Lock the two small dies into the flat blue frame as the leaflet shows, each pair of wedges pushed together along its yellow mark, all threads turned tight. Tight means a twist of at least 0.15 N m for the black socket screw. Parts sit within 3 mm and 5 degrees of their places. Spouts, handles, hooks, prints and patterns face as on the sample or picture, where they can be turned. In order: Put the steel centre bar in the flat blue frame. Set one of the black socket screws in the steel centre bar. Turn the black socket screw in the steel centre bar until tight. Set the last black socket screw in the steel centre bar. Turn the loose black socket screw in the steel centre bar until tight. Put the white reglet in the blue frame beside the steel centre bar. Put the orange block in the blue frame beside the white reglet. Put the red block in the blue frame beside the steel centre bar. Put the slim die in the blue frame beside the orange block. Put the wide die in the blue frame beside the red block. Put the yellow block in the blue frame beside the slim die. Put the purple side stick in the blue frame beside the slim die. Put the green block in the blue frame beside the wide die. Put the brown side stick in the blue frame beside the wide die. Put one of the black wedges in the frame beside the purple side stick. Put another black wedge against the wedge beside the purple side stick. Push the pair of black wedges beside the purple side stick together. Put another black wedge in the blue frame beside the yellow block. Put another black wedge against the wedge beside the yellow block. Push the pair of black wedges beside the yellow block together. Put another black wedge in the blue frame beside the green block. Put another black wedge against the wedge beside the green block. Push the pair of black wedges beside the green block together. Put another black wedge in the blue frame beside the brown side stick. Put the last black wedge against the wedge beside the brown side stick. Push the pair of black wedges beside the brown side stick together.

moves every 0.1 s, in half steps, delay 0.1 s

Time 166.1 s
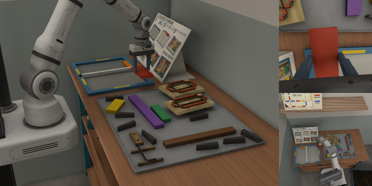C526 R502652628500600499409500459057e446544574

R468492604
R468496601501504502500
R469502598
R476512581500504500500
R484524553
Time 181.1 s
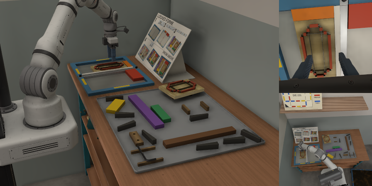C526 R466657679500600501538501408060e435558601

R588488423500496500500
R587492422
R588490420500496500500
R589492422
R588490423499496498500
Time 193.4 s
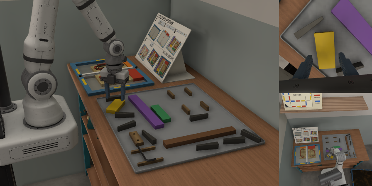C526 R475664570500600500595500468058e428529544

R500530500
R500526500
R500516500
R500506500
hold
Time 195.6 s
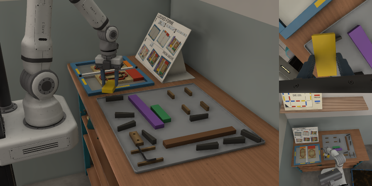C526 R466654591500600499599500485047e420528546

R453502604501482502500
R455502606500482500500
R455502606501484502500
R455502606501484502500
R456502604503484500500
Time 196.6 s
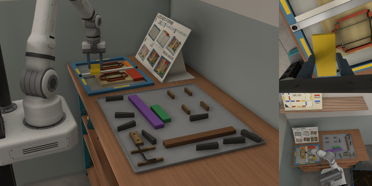C526 R443654643500600499599500514047e421537575

R453500604500482500500
R455504606500484500500
R455506603503486500500
R458518596503484500500
R462528585501482502500
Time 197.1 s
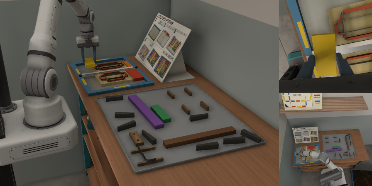C526 R433655666500600499597500526047e419544589

R476540556500484500500
R488542528500486500500
R497526507
hold
hold
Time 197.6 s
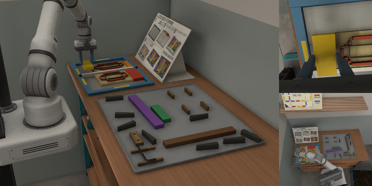C526 R428663677500600499593500537047e417553601

hold
hold
R500512497
R500522497
R500528497
R500524500
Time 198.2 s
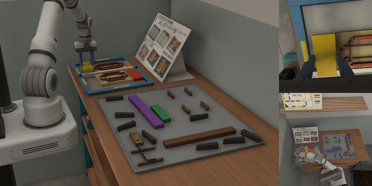C526 R428665676500600499593500537047e418554601

R502522499
R503518498
R509512496
R511504495
R509500496
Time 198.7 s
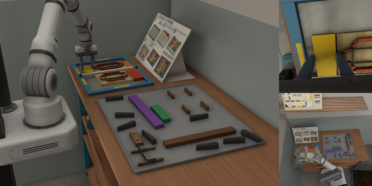C526 R430671676500600499593500537047e419556603

R503498498
R502498499500500500500
hold
hold
R502500499500500500510
R502500499500500500504
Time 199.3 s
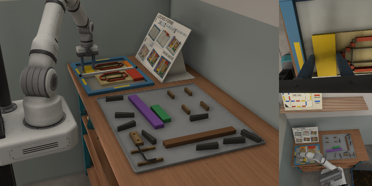C526 R430671676499600500593501537047e419556603

hold
R506498501
R500492500
R500470500500500497500
R505448497
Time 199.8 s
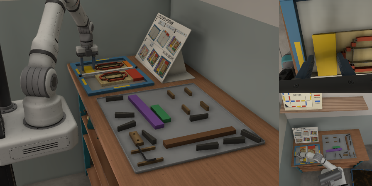C526 R430671675499600500593501537051e419555603

R520436473
R538442446
R554460420
R562478407
R566490402
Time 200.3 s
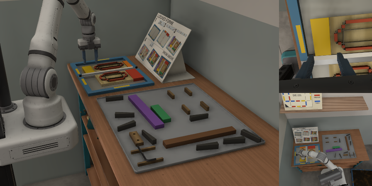C526 R438658664500600500593500537051e421544588

R566492402500498500500
R567494404
R566494402
R567494404
R566492402
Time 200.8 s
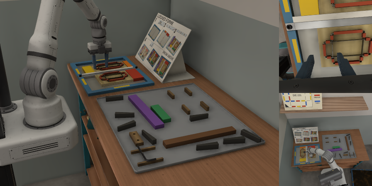C526 R453656642500600501593500538051e425538576

R567492404
R567492404
R567494404
R566494402498498501500
R567494404
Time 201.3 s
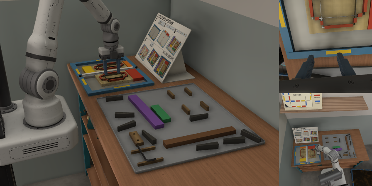C526 R471654615500600501593500538051e429532560

R567492404
R567492404
R567492404
R567494404
R567494404499498498500
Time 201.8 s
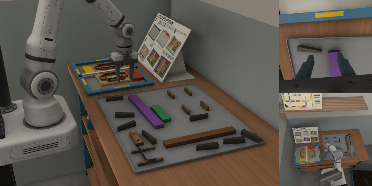C526 R488652590499600500592501539051e433531550

R566494407
R562494412
R551496430
R537496449
R520498473
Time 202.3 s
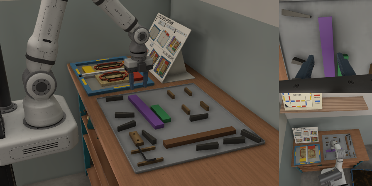C526 R502651569500600500592500539051e437532544

hold
hold
hold
hold
R500518500
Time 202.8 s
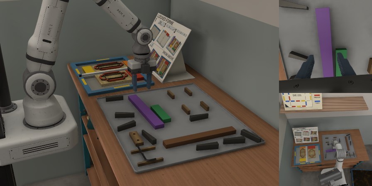C526 R504651567500600500592500539051e438532544

R500538500
R500560500
R502568499
R499564498
R500550500
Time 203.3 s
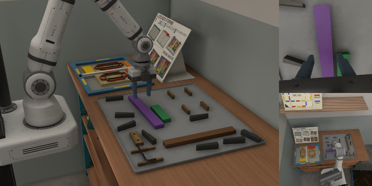C526 R504663567500600500592500539051e447536547

R500536500
R500528500
R500516500
hold
R500500500
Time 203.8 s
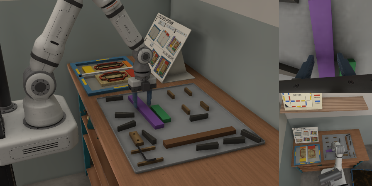C526 R504671567500600500592500539051e451538549

hold
hold
hold
R500498500502500499483
hold
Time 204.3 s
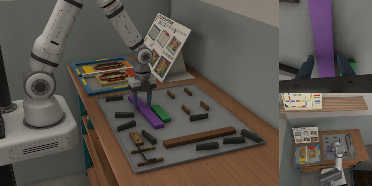C526 R504671567500600500592500539051e451538549

hold
R500500500
R500496500
R500474500500500500492
R500448500500502500500
R497426507500514500500
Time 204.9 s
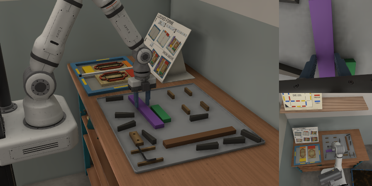C526 R504670567500600500592500539040e450537548

R492424520498526501500
R479442554498530501500
R467466585500530500500
R457486606500532500500
R456494612500532500500
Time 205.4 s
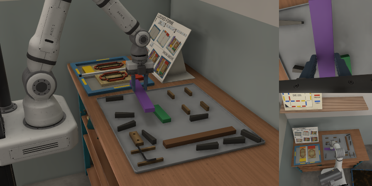C526 R499654579500600500598500518040e438533550

R458498613500532500500
R457500616500532500500
R456500614500534500500
R456498614500534500500
R456500614500534500500
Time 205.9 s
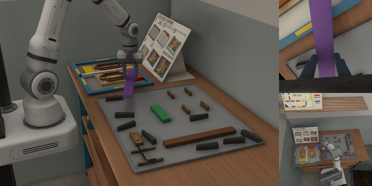C526 R489654605500600500600500492040e437534559

R457500616500532500500
R456500614501532502500
R458498613501534502500
R458500613500534500500
R457500616500534500500
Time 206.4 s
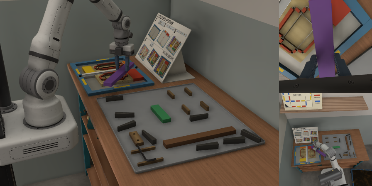C526 R478654636499600500592500460040e436541576

R456500614500532500500
R456498614502532499500
R456500614502532499500
R456500614500534500500
R458500613501534502500
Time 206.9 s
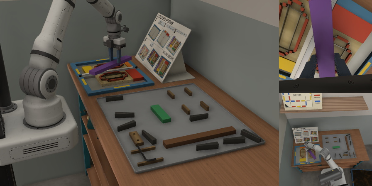C526 R466654665500600500577500436040e433551593

R458500613501534502500
R458500613500530500500
R458502613500530500500
R459514608502532499500
R464526594502534499500
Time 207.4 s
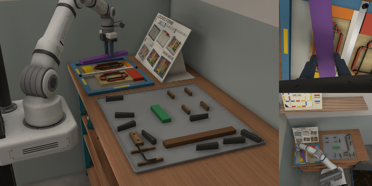C526 R456654694500600500555500417040e430568611

R475540565500530500500
R489542532501526502500
R499528508
R500508500
R500500500500500500500
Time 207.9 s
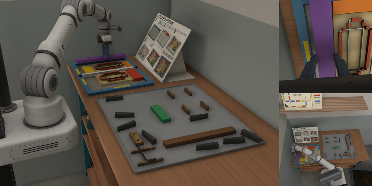C526 R452663705500600501537501407040e430578618

hold
hold
R499508498500500503500
R498520497498500504500
R498526497498500504500
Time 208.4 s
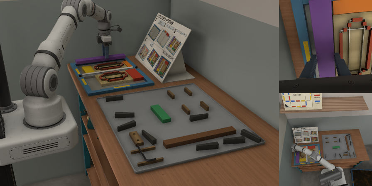C526 R451664705499600500537501407040e430580619

R499518498498500504500
R503508500
R508502504
R508498504
R507498503
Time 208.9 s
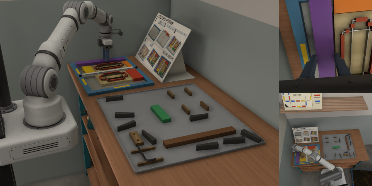C526 R452668705497600499537500407040e431582620

R504502499502500499500
R503508500502500496500
R503512498
R502512496502502496500
R503508493
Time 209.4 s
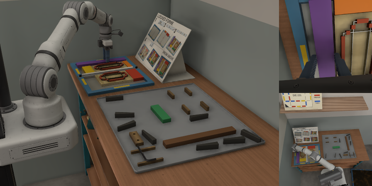C526 R452669705498600500537500407040e431582620

R503502490
hold
hold
hold
R500500497499500498510
R500500497499500498504
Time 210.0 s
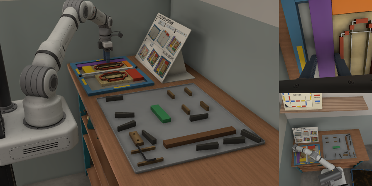C526 R453671704499600501537501407040e430580619

hold
R500498497498502501500
R500492497
R500482497
R500470497
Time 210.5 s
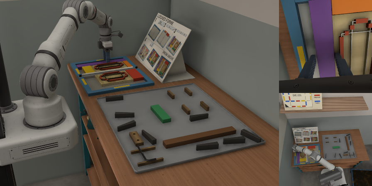C526 R453670704499600501536501407043e430580619

R499460498
R500466500
R500480500
hold
hold
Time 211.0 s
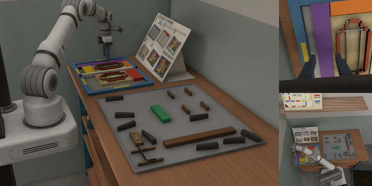C526 R453663704499600500536501407044e430578618

hold
R502476496500492500503
R505456487500482500500
R520446456500474500500
R535458424500470500500
R547474403500470500500
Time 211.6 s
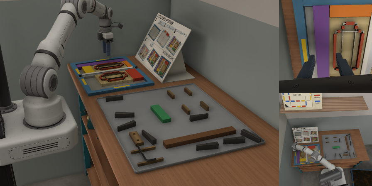C526 R455656699500600500548500412047e431568611

R548488395500470500500
R550500394498472501500
R550500394498472501500
R550500394500472500500
R548500395499470498500
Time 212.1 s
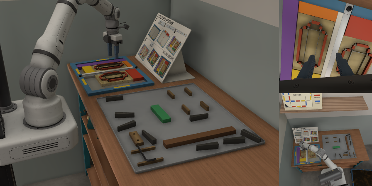C526 R467654673499600501569501427047e435552594

R549500392499470498500
R550500394498472501500
R550500394498472501500
R550500394500472500500
R548500395499472498500
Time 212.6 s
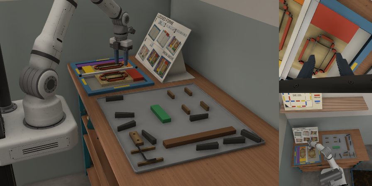C526 R479654648499600500583501445047e438545582

R550500394500472500500
R551500395500470500500
R550500394500470500500
R548500395499472498500
R548500395499472498500
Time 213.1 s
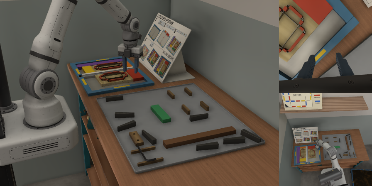C526 R492654619499600501595501470047e441538565

R550502394497472500500
R550500394500470500500
R550500394500470500500
R550500394500472500500
R550502394499472498500
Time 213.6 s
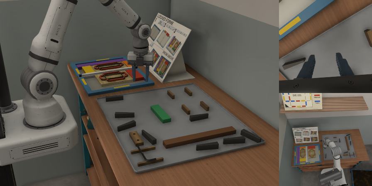C526 R503654595500600501600501492047e444536556

R549502397499472498500
R549500397499472498500
R549502397498474501500
R549508397500474500500
R545514404499474498500
